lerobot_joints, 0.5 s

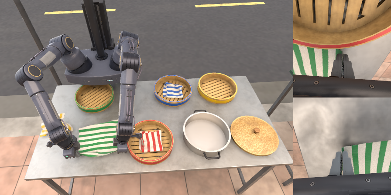R joints 7 77 17 58 140 -53 111, 616 -118 776, 0 11 -99, -100 -6 -1, 3. L joints -4 74 -9 62 3 43 92, 611 117 774, 2 -23 -97, 100 6 1, 2. Torso joints 565. Base. Camera 1113 254 1796, -65 3 -76, 7 100 -2
{"right_j1.pos": 6.5, "right_j2.pos": 76.5, "right_j3.pos": 17.2, "right_j4.pos": 58.2, "right_j5.pos": 140.1, "right_j6.pos": -52.5, "right_j7.pos": 110.6, "right_grip.pos": 2, "left_j1.pos": -3.6, "left_j2.pos": 73.9, "left_j3.pos": -9.1, "left_j4.pos": 61.8, "left_j5.pos": 2.5, "left_j6.pos": 43.3, "left_j7.pos": 92.3, "left_grip.pos": 2, "t1.pos": 565.1, "forward.pos": 0.0, "left.pos": 0.0, "turn_left.pos": 0.0}

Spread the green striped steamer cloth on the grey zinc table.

{"right_j1.pos": 5.8, "right_j2.pos": 72.0, "right_j3.pos": 18.3, "right_j4.pos": 59.2, "right_j5.pos": 141.0, "right_j6.pos": -56.7, "right_j7.pos": 111.0, "right_grip.pos": 2, "left_j1.pos": -5.4, "left_j2.pos": 70.4, "left_j3.pos": -9.7, "left_j4.pos": 60.7, "left_j5.pos": 2.6, "left_j6.pos": 48.7, "left_j7.pos": 93.5, "left_grip.pos": 0, "t1.pos": 565.1, "forward.pos": -0.2, "left.pos": 0.1, "turn_left.pos": 0.0}
